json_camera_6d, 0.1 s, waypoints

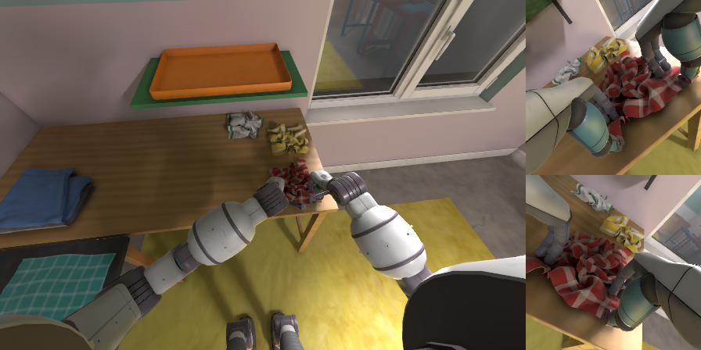R 218 80 838, -1 58 81, -11 -81 58, 35, tips 21 30 154, 30 86 155, 6 86 155. L 53 104 821, 1 58 82, -6 82 -58, 35, tips 21 -30 153, 30 -85 154, 6 -86 154. Base. Head -6 54. Camera 749, 0 -58 -81
{"right": {"position": [0.218, 0.080, 0.838], "rotation": [-0.994, 0.083, -0.068, -0.107, -0.808, 0.579], "gripper": 0.035, "thumb": [0.021, 0.030, 0.154], "index": [0.030, 0.086, 0.155], "middle": [0.006, 0.086, 0.155]}, "left": {"position": [0.053, 0.104, 0.821], "rotation": [0.998, 0.047, -0.041, -0.062, 0.816, -0.575], "gripper": 0.035, "thumb": [0.021, -0.030, 0.153], "index": [0.030, -0.085, 0.154], "middle": [0.006, -0.086, 0.154]}, "base": [0.000, 0.000, 0.000], "head": [-0.099, 0.951]}

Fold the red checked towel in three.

{"right": {"position": [0.218, 0.082, 0.841], "rotation": [-0.993, 0.087, -0.075, -0.114, -0.810, 0.575], "gripper": 0.024, "thumb": [0.022, 0.039, 0.152], "index": [0.030, 0.081, 0.154], "middle": [0.006, 0.084, 0.154]}, "left": {"position": [0.053, 0.106, 0.824], "rotation": [0.998, 0.048, -0.039, -0.062, 0.812, -0.580], "gripper": 0.025, "thumb": [0.022, -0.039, 0.151], "index": [0.030, -0.079, 0.153], "middle": [0.006, -0.083, 0.154]}, "base": [0.000, 0.000, 0.000], "head": [-0.097, 0.951]}
